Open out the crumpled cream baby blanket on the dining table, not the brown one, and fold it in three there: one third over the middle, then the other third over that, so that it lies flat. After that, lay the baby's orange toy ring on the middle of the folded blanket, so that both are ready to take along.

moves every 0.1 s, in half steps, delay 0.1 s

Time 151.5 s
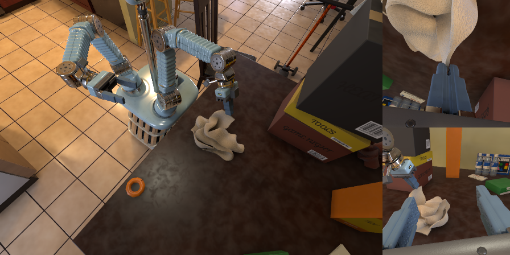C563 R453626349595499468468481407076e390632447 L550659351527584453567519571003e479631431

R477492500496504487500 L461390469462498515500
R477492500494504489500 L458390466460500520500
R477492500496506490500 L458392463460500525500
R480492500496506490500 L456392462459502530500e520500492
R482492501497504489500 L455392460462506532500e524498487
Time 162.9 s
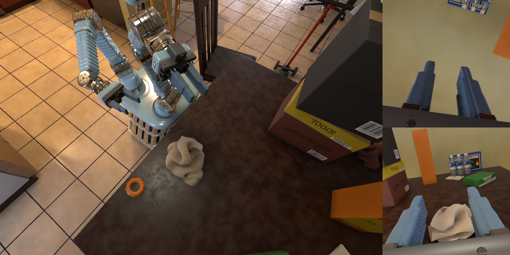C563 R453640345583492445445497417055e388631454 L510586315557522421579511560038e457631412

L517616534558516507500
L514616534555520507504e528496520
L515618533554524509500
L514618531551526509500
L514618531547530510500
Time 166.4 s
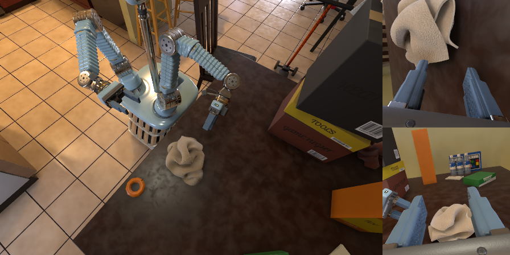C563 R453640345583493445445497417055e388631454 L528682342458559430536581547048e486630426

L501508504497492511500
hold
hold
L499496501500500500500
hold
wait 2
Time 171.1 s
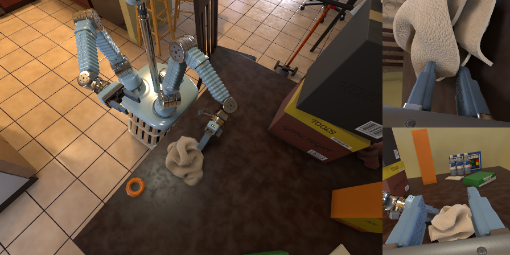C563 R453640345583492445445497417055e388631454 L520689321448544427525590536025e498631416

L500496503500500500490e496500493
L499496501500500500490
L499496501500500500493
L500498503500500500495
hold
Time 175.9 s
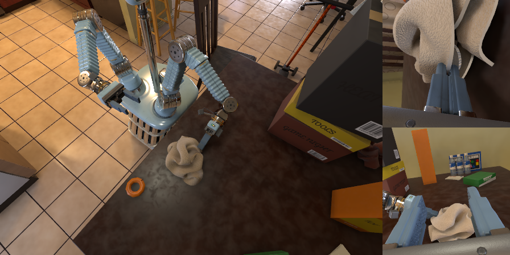C563 R453640345583492445445497417055e388631454 L520688321448544427525590536003e497631416

L497450500493496496500
L497440500489494494500
L499426499486492491500
L499416496483490489500
L499406496482486484500e466502539
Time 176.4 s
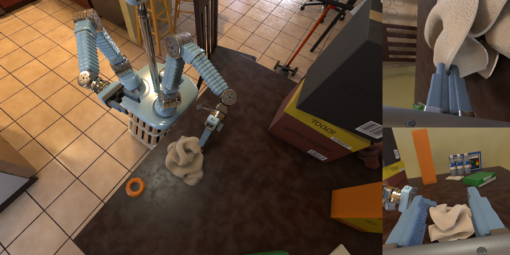C563 R453640345583492445445497417055e388631454 L519676321453541422527591531003e494631422

L496400496480484483500e460502539
L496400496480482477500e456504538
L496402496479480473500e453504535
L499404496480478469500
L497406494483476466500
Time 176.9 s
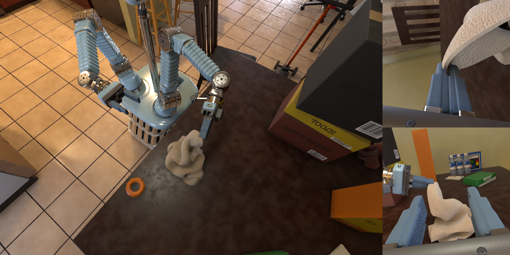C563 R453640345583492445445497417055e388631454 L519652319471534410540589521003e483632432

L497406494485474465500
L496408496486474463500
L496412496490474462500
L496412496492472460500e429504480
L499416496493472459500e427506471
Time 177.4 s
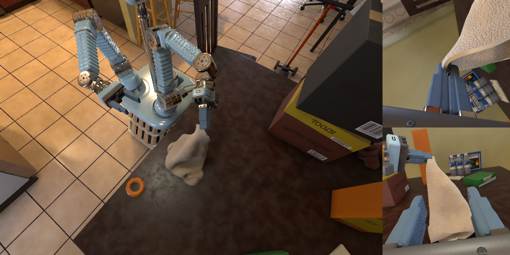C563 R453640345583492445445497417055e388631454 L518630317501527404561576522003e470632435

L497414497493470459500
L500412497496470459500
L497410497499470459500
L499412499502470459500
L499410499503470460500
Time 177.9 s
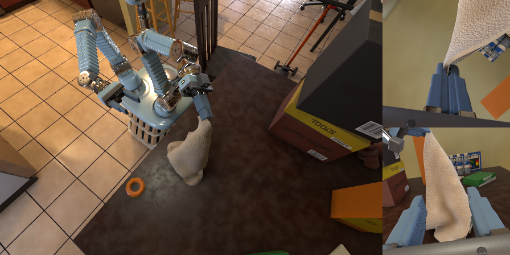C563 R453640345583492445445497417055e388631454 L518609315534518408577552538003e452634424

L499406499504470462500e452512418
L497408497507470462500
L497414497509470463500
L499418499509472466500e502506434
L499426499509474472500e514500449
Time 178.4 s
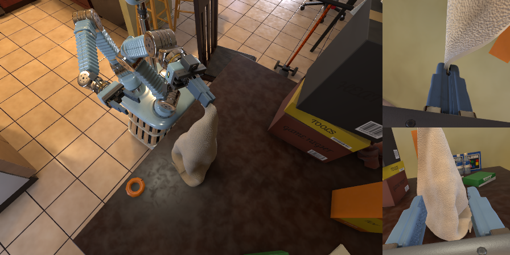C563 R453640345583492445445497417055e388631454 L517587314560507421576523560003e442637405

L499434501507478476500e520496460
L499446501506482480500e520496469
L499456501504486484500e521496476
L500466503503490489500e517498483
L500476503503494492500e511498489
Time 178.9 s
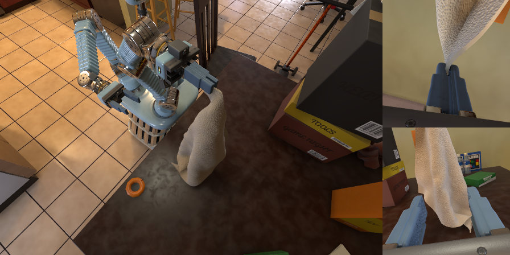C563 R453640345583492445445497417055e388631454 L517573313574499433567504574003e447636395

L500486503500496494500e506500494
Le501500499
hold
hold
hold
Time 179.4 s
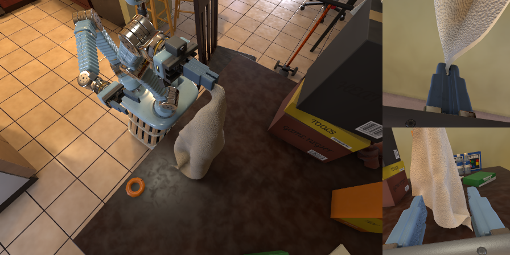C563 R453640345583492445445497417055e388631454 L516570313576497436564501576003e449636393

hold
hold
L501496504
hold
hold
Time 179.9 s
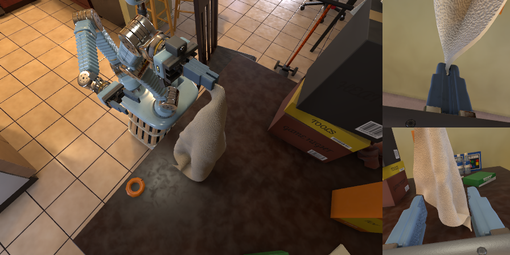C563 R453640345583492445445497417055e388631454 L517570313576496436564501576003e449636393

hold
hold
hold
hold
hold
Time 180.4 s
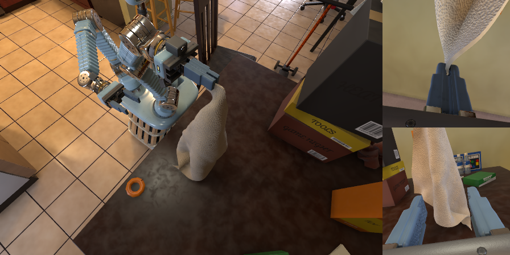C563 R453640345583492445445497417055e388631454 L517570313576496436564501576003e449636394

hold
hold
hold
hold
hold
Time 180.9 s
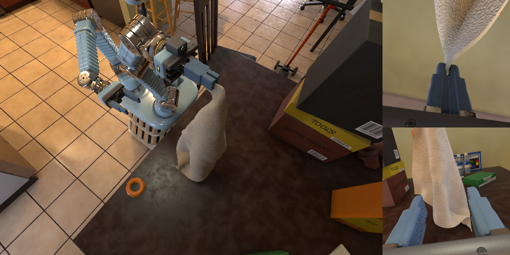C563 R453640345583492445445497417055e388631454 L517570313576496436564501576003e449636394

hold
hold
hold
hold
hold
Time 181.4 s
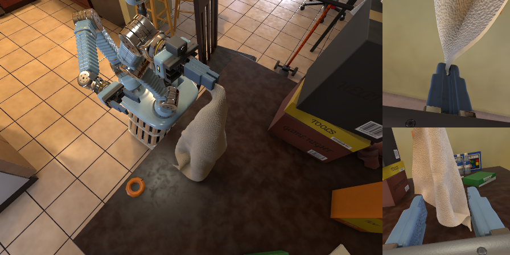C563 R453640345583492445445497417055e388631454 L517570313576496436564501576003e449636394

hold
hold
hold
hold
hold
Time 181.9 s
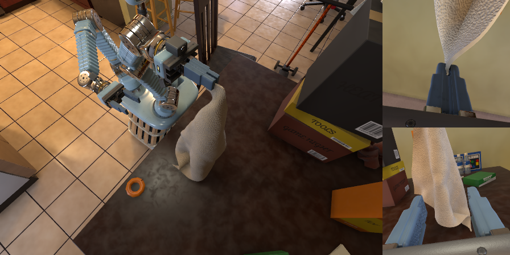C563 R453640345583492445445497417055e388631454 L517570313576496436564501576003e449636394

hold
hold
hold
hold
hold
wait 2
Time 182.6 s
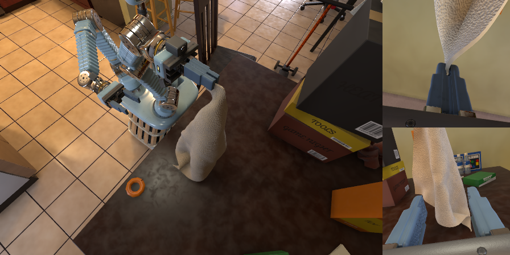C563 R453640345583492445445497417055e388631454 L517570313576496436564501576003e449636394

hold
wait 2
L496492504499500499500
L493488504494498497500
L490484504489496497500e490504499
L487480501486494497500e487506496
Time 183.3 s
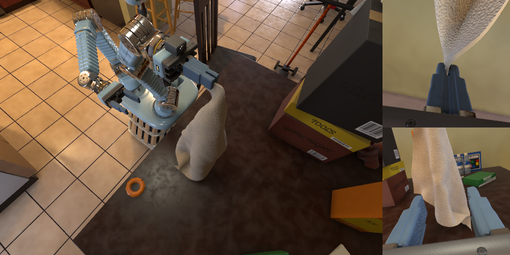C563 R453640345583492445445497417055e388631454 L516569313577495436564501577003e448636393

L482474501482494496500e483508491
L477470503476492493500e480512486
L475468503473492493500e480514483
L475468503475492494500e482514476
L479470504477492494500e489510480
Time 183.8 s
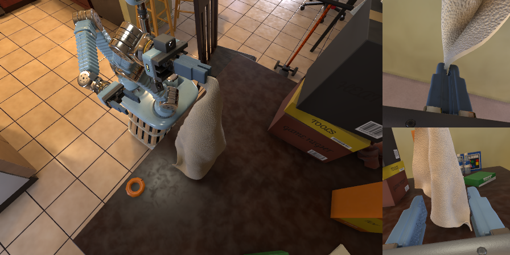C563 R453640344583492445445497417055e388631454 L511564313580481443560512579003e445638391

L483474506482492496500e494506489
L487480504487494496500e500502494
L492486503492498497500e500500497
L496492504
L499494504497500500500
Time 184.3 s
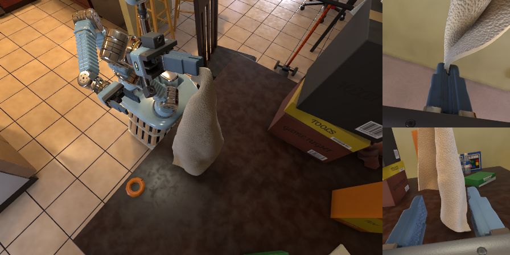C563 R453640345583492445445497417055e388631454 L507559313582471450556521580003e443639388

hold
hold
hold
hold
hold
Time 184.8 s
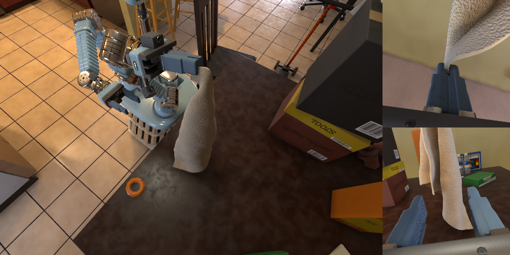C563 R453640345583492445445497417055e388631454 L507559313582471450556522580003e443639388

hold
hold
hold
hold
hold
